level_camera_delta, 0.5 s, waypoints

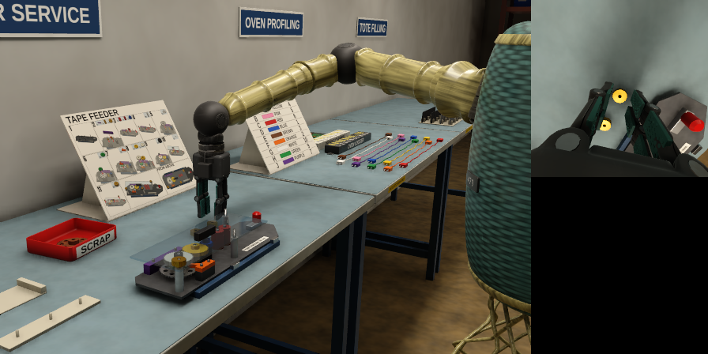R -127 440 1339, 0 100 0, 94 0 -35, 32. Base. Camera 488, 0 25 97, 100 -2 0

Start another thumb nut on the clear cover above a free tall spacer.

R501526499 B500500500
